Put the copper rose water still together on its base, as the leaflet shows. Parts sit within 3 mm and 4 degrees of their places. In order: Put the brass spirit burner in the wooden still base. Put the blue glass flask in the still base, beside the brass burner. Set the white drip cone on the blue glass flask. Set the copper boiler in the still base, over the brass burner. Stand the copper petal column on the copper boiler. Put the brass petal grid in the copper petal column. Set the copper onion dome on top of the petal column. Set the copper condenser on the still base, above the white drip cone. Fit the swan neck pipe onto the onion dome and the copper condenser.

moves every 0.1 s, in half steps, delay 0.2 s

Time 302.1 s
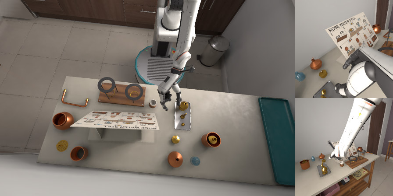C569 R551705309531568434409501459037t522526677i521607678m509562605r486557594l469555585e558585432

R499498502
hold
R499498502500500500500
hold
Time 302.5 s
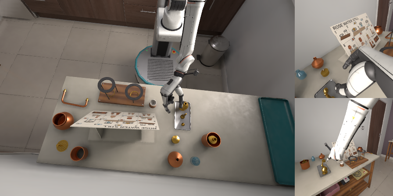C569 R552706308530568433409500459037t522526677i521607678m509562605r486557594l469555585e559585432

R501496502
R501484502e500486500
R501468502e499470498
R498454501e500458500
R499448502e499454504
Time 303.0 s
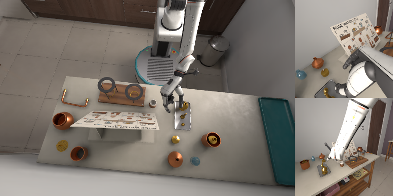C569 R553703308530568433409500459037t522526677i521607678m509562605r486557594l469555585e559582432

R499448502e499454504
R499452502e501456502
R498458501e499460498
R500466500e500464494
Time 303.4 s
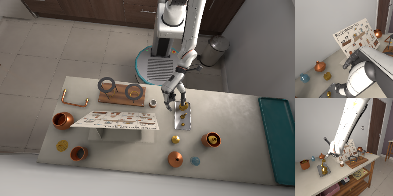C569 R552692308530568433409500459037t522526677i521607678m509562605r486557594l469555585e559572433

R501482502e500478492
hold
hold
hold
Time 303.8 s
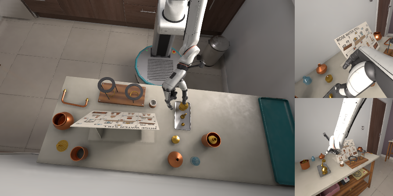C569 R553687308530568434409500459037t522526677i521607678m509562605r486557594l469555585e559567431

R499496502
hold
R499510488
R498526469
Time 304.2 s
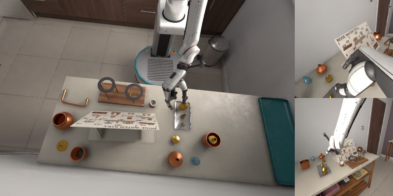C569 R552687308530568433409500459037t522526677i521607678m509562605r486557594l469555585e559567432

R497542449
R497554435501500502500
R497562428
R497564426500500500500
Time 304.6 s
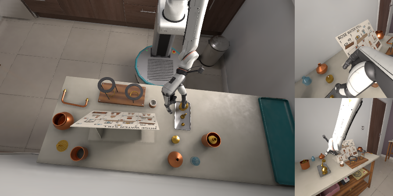C569 R552696297530569434409500459037t522526677i521607678m509562605r486557594l469555585e559576421

R495562429
R495558433498498501500
R494544448
R495530464498500499500
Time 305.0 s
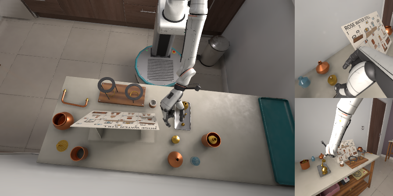C569 R551711281531569435410500457037t522526677i521607678m509562605r486557594l469555585e559592407

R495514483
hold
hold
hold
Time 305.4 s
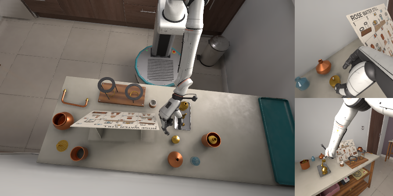C569 R551715275531568434410500457037t522526677i521607678m509562605r486557594l469555585e558598404

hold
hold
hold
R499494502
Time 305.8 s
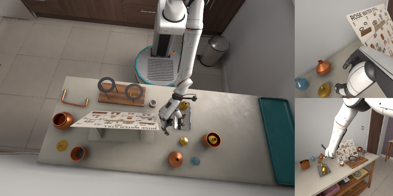C569 R551715276531568434410500457037t522526677i521607678m509562605r486557594l469555585e558598404

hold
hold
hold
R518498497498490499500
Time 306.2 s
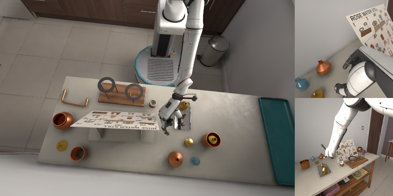C569 R551715276531568434410500457037t522526677i521607678m509562605r486557594l469555585e558597404

R536496495495482497500
R537496492495478497500
R533496491495474497500
R526498489497474497500
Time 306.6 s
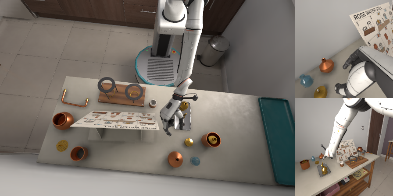C569 R557714274539566436415500448037t522526677i521607678m509562605r486557594l469555585e558598404

R522500488499476498500
R517500487500476500500
R513500486500478500500
R510502485500478500500
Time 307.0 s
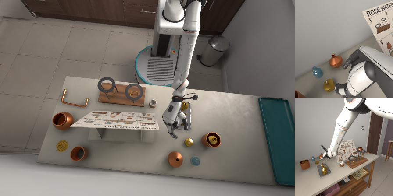C569 R563715272550566444426499433037t522526677i521607678m509562605r486557594l469555585e555601402

R512504482501478502500
R512508482502480501500
R515512479502482501500
R523524477501486502500
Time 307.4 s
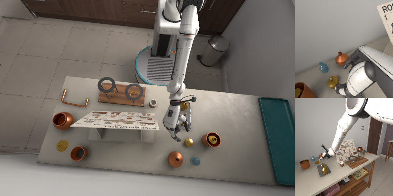C569 R566716268557567452436499423037t522526677i521607678m509562605r486557594l469555585e552606400

R530530473499492502500
R533534475
R532534479500500500500t500504499i500498500
R521536486t500506499i500496500
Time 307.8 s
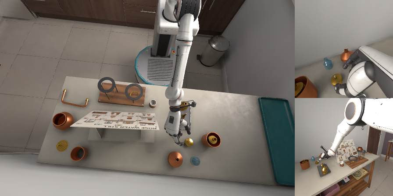C569 R571722263560568458443499418037t522526677i521607678m509562605r486557594l469555585e553615397

R511532493t500505500i500496500
R504518499t500504500i500496500
Rt500503500i500496500
Rt500503500i500496500
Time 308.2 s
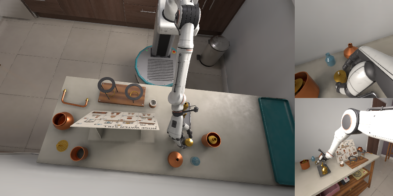C569 R575730260560568458443500418029t522532676i521603678m509562605r486557594l469555585e555623395

Rt500503500i500496500
Rt500503500i500496500
Rt500501500i500498500
Rt500506499i500494499m500500498r500501497l501501498
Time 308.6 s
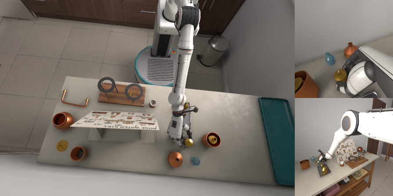C569 R575730260560568458443500418026t521534677i522600678m509562605r486557594l469555585e555622395

Rt501511498i501489498m500500495r500500496l501501496
R499496502t501511498r500500496
R499478502t501513498i501488498m500500495r500500496l501501496
R499454504m500500496r500500496l501501497
R490432515500502500500m500500496r500501496l501501497
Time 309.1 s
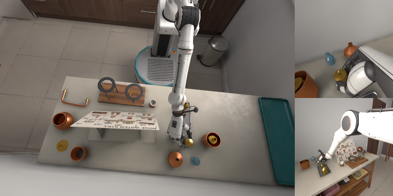C569 R575729260560568458443500418024t521535677i521599678m509562599r486557589l470557580e555621395

R480430532500504500500i502487497m500500496r500501496l500501497
R465436555500508500500m500500496r500501496l500501497
R452450575500512500500m500500496r499501496l500501497
R443462581498516499500m500501496r499501497l500501497
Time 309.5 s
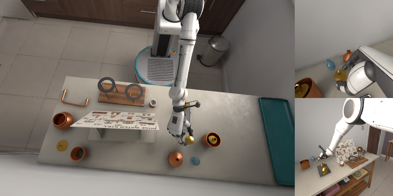C569 R569713269557568454438499422024t521535677i522599678m509562593r486558583l470558575e554605400

R439474582498518499500
R440484586498518501500t501513497m500502498r500502498l500500498
R443492588498520499500
R446498593498522499500
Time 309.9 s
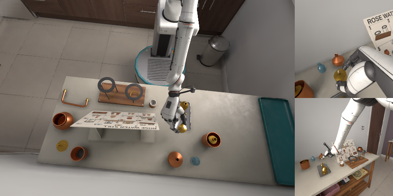C569 R556708287550567444427497431024t521535677i522599678m509564589r486560580l469559573e551589409

R451504594498520499500
R453508597496522499500
R456512599496524499500
R458512598496524499500
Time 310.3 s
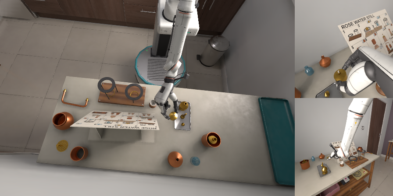C569 R544709307540564435417496445025t521535677i522599678m509564589r486560580l469559572e550581415

R457512596495526497500
R457514596493526498500
R457516596493526498500
R455518597493528498500
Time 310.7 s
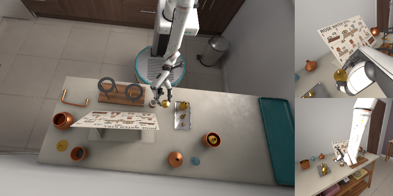C569 R536711325529562427409495460025t521535677i522599678m509564589r486560580l469559572e550579418

R455520595493528496500
R452524593491528496500
R447524589491526496500
R440524584489526497500
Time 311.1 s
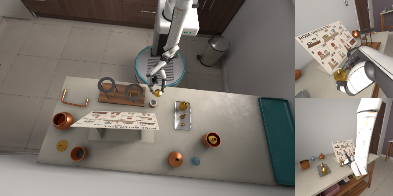C569 R524715347513556418402496482025t521535677i522599678m509564589r486560580l469559572e549581416

R434524578487526499500
R428524573487522499500
R423520568487520497500
R418514565487518497500
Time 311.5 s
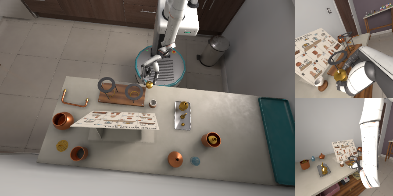C569 R510719361501550413400496497025t521535677i522599678m509564589r486560580l469559572e540591410

R420510557487514497500
R438504516491508496500
R459502472495504497500
R481502443
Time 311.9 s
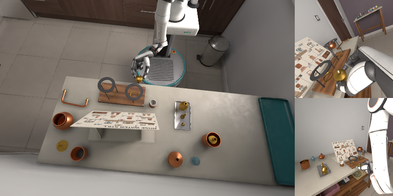C569 R493722371494543410400500507025t521535677i522599678m509564589r486560580l469559572e523598411

R491504434500502500500
R497504443
R499502459
R501498479
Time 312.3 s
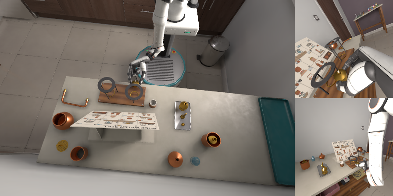C569 R490723356493541409400500508025t521535677i522599678m509564589r486560580l469559572e526598410

hold
hold
hold
hold
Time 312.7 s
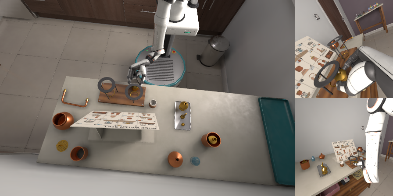C569 R490723355493542409400500508025t521535677i522599678m509564589r486560580l469559572e527598410

hold
R501500502
R501500504
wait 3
R498498486
